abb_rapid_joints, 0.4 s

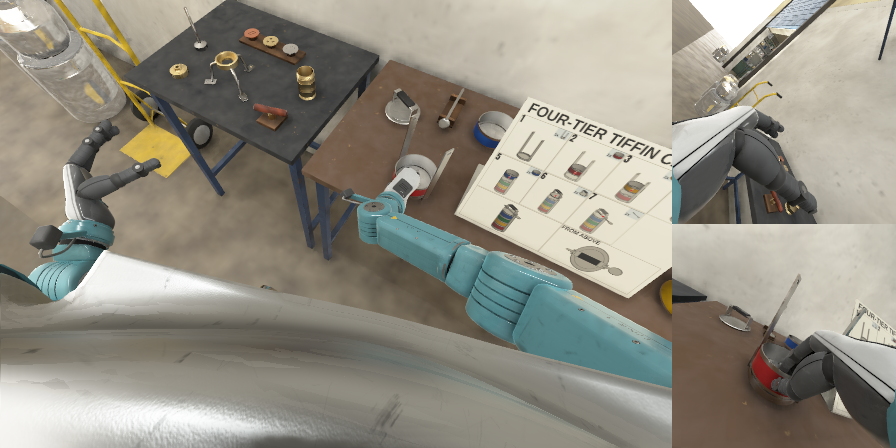R joints 40 -6 -84 41 -28 -69 130, 541 -49 45, 50 -4 -87, 73 -53 44, 0, tips 15 40 124, 21 54 125, 4 52 126. L joints -45 14 25 125 35 11 85, 323 412 316, 91 -41 8, -41 -91 -2, 96, tips 15 12 123, 21 -106 124, 4 -106 125. Torso joints 455. Base. Camera 89 14 691, 43 10 -90, 23 -97 0
T_ROB_R: MoveAbsJ [40.0,-6.0,-84.3,40.6,-28.3,-69.0,129.8], vmax, fine, tool0;
T_ROB_R: g_MoveTo 0.0;
T_ROB_R: Set_thumb [15.1,40.0,124.0];
T_ROB_R: Set_index [20.7,53.9,125.2];
T_ROB_R: Set_middle [4.2,52.1,125.7];
T_ROB_L: MoveAbsJ [-45.0,14.3,25.4,124.7,35.1,10.8,84.9], vmax, fine, tool0;
T_ROB_L: g_MoveTo 96.0;
T_ROB_L: Set_thumb [15.1,11.9,123.1];
T_ROB_L: Set_index [21.2,-105.6,124.3];
T_ROB_L: Set_middle [4.0,-106.2,125.3];
Set_torso [455.3];
Set_base [0.0,0.0,0.0];

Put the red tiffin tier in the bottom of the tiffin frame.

T_ROB_R: MoveAbsJ [39.9,-6.8,-84.4,38.6,-28.7,-68.1,130.5], vmax, fine, tool0;
T_ROB_R: g_MoveTo 2.8;
T_ROB_R: Set_thumb [15.4,37.0,124.3];
T_ROB_R: Set_index [21.0,57.0,125.4];
T_ROB_R: Set_middle [3.9,55.1,126.0];
Set_base [0.0,-0.1,0.0];
